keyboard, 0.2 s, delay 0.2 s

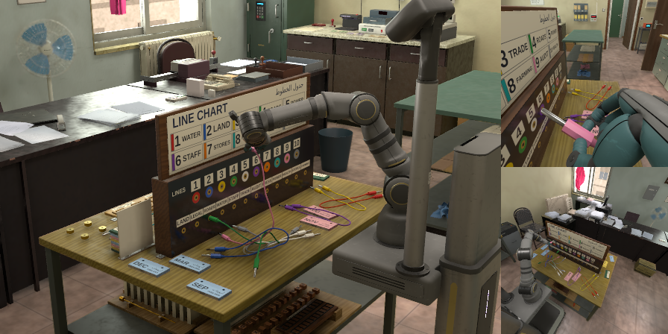R 0 620 1973, -42 72 55, 80 1 59, 2, tips 14 29 89, 15 49 91, 5 37 53. Base. Camera 942, 0 32 95, 100 1 0

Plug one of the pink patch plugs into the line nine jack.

> a1 r11 s3 q1 j1 x2
